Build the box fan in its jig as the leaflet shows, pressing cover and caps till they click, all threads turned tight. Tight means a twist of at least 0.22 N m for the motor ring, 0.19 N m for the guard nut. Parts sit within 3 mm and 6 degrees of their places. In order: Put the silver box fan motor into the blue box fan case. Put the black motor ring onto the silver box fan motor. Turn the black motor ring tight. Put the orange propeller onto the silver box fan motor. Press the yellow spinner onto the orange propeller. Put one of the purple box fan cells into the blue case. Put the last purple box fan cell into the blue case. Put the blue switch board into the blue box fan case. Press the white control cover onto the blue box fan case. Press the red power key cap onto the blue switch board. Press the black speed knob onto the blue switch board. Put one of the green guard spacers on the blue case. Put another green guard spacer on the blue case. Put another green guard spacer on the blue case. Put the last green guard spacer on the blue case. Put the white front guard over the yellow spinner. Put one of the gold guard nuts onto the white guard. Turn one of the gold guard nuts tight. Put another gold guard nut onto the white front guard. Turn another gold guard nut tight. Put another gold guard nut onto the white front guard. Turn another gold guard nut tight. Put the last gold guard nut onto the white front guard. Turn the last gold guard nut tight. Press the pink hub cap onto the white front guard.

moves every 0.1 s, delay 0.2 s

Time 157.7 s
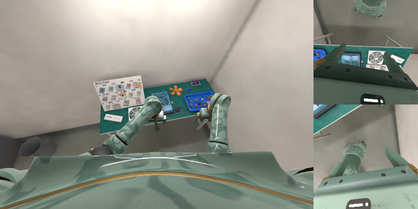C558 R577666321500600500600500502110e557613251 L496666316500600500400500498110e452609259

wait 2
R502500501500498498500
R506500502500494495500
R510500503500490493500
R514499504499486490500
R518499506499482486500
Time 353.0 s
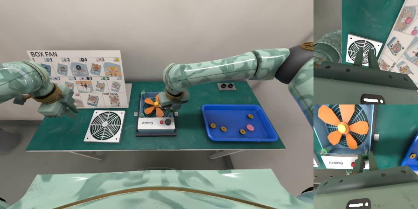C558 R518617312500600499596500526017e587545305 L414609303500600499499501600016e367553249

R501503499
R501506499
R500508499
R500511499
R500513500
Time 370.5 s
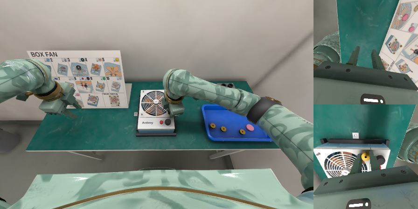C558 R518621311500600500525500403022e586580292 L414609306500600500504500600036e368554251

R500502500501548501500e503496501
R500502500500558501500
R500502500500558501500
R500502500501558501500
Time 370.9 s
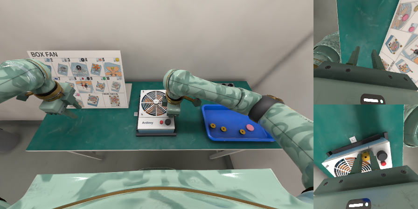C558 R518622311500600501469501405022e587577293 L414609306500600500504500600036e368555251

R500502500500558500500e502495503
R500502500500559500500
R501502500500558501500
R501502500500558501500
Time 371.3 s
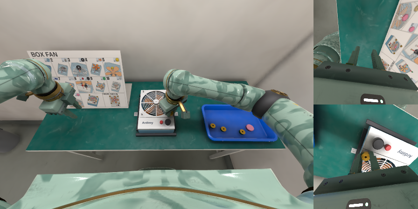C558 R518622311500600501407500462022e588574295 L414609306500600500504500600036e368555251

R501502500500559500500e502494502
R501502500500559500500
R501502500500558500500
R501502500500558501500
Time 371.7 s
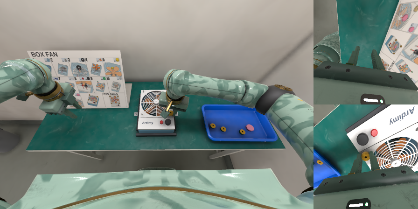C558 R518622311500600501411500546022e589570297 L414610306500600500504500600036e368555251

R501502500501558501500e502495502
R501502500501558500500
R501502500500559501500
R501502499500559501500
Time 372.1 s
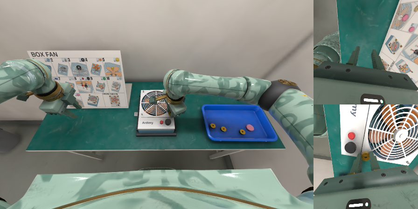C558 R518622311500600501478499597022e589566298 L414609306500600500504500600036e368555251

R501502499500559500500e501495502
R501502499500559500500
R501502499500558501500
R501502499500558501500
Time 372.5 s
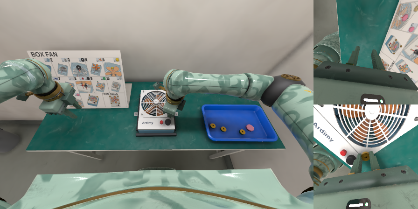C558 R518622311500600501560499580022e589563300 L414609306500600500504500600036e368554250

R501502499500559500500
R501502499500558500500e500496501
R501502499500558501500
R501502499500559501500
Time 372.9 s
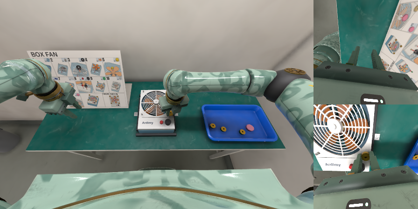C558 R518622311500600501600500506022e589560301 L414609306500600500504500600036e368554250

R500502499500555501500
R500502499500534501500
R500502499500512501500
hold
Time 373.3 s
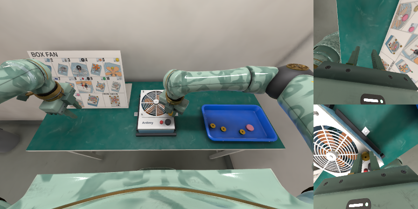C558 R518622311500600501579500438022e589557302 L414610306500600500504500600036e368555251

hold
R500502499500500500510
hold
hold
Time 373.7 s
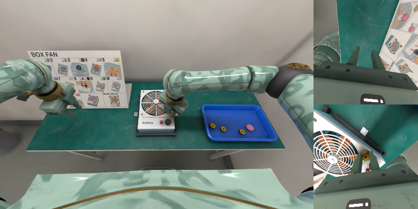C558 R518622311501600501577500437032e589557302 L414610306500600500504500600036e368555251

hold
R500500500500496501500
R500500500500475500500
R501500500500453500500e501508497
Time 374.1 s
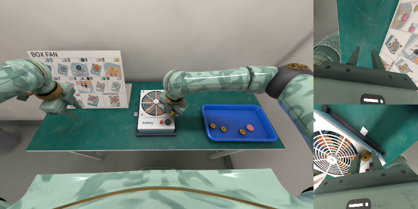C558 R518623311500600501579500439032e589557302 L414610306500600500504500600036e368555250

R500499499500443500500
R500499500500441499500
R500499500501441499500
R500500500500440500500e501511496
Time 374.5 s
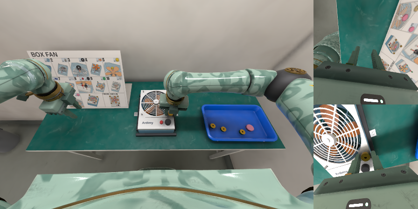C558 R518622311500600501599500512032e589560301 L414609306500600500504500600036e368555250

R500500499500440499500
R501500500500441499500
R500499500500440499500
R500499499500440500500e500510496
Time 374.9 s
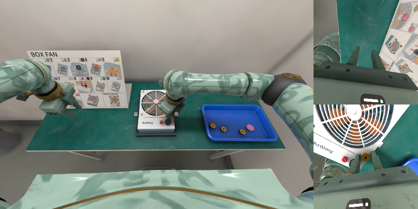C558 R518622311500600501552499585032e589564300 L414609306500600500504500600036e368554250

R500500499500441500500
R500500500500441499500
R500499500501440499500
R500500499500440500500e499510495
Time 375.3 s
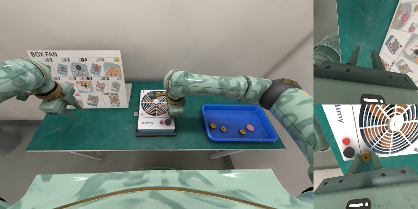C558 R518622311500600501466500594032e589567298 L414609306500600500504500600036e368554250

R500500499500440500500
R500500500500440499500
R500499500501441499500e498509496
R500500500500440500500
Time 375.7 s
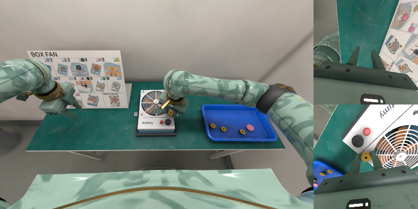C558 R518622311500600501405500532032e589571297 L414609306500600500504500600036e368554250

R500500500500441500500
R501500500500441499500
R500499499500441499500e498510494
R500499499500440500500
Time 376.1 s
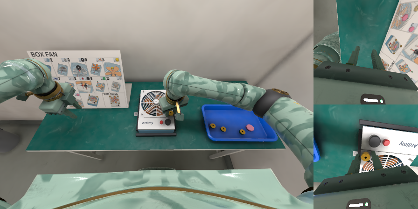C558 R518622311500600501416501446032e588574295 L414609306500600500504500600036e368554250

R500500499500440500500
R500500500500444500500
R500500500500465500500
R500499500501487500500
